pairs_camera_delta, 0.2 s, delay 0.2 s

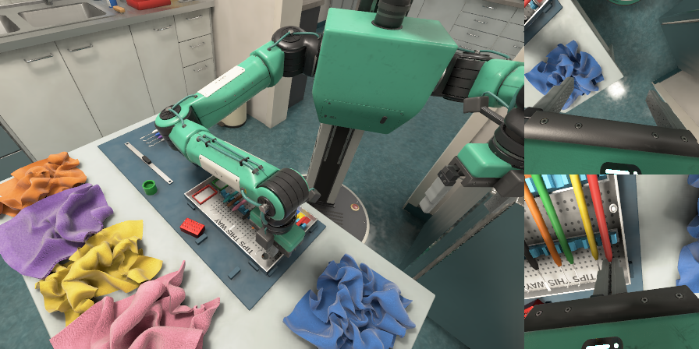R 23 175 603, -6 68 73, 72 53 -44, 2. L 345 52 450, -5 68 73, 100 1 5, 110. Base. Camera 598, 5 -68 -73

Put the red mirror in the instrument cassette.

R: position x=+0 y=+7 z=+8 grip=+2 | L: position x=+0 y=+0 z=+0
